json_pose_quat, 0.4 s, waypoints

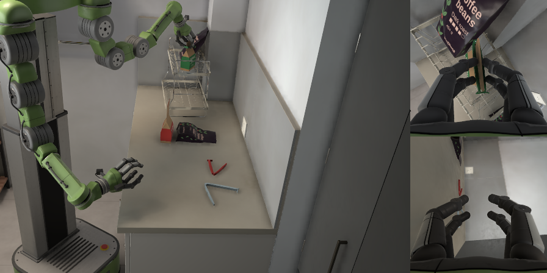R 479 -27 132, 24 97 4, 2 -5 100, 35, tips 18 -25 147, 18 26 147, -18 25 146, -18 -25 146. L 153 849 371, 7 54 -84, 99 4 11, 5, tips 19 12 147, 18 -8 148, -18 -12 140, -18 21 145. Base. Camera 1336 -1136 1086, -40 78 -49, 86 50 9
{"right": {"position": [0.479, -0.027, 0.132], "rotation": [0.076, 0.095, 0.687, 0.717], "gripper": 0.035, "thumb": [0.018, -0.025, 0.147], "index": [0.018, 0.026, 0.147], "middle": [-0.018, 0.025, 0.146], "ring": [-0.018, -0.025, 0.146]}, "left": {"position": [0.153, 0.849, 0.371], "rotation": [0.165, -0.651, -0.703, -0.233], "gripper": 0.005, "thumb": [0.019, 0.012, 0.147], "index": [0.018, -0.008, 0.148], "middle": [-0.018, -0.012, 0.140], "ring": [-0.018, 0.021, 0.145]}, "base": [0.000, 0.000, 0.000]}

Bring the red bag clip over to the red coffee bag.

{"right": {"rotation": [0.076, 0.095, 0.686, 0.717], "thumb": [0.018, -0.025, 0.146]}, "left": {"position": [0.152, 0.849, 0.372], "gripper": 0.036, "thumb": [0.018, 0.026, 0.147], "index": [0.018, -0.027, 0.147], "middle": [-0.018, -0.032, 0.146], "ring": [-0.018, 0.032, 0.147]}}
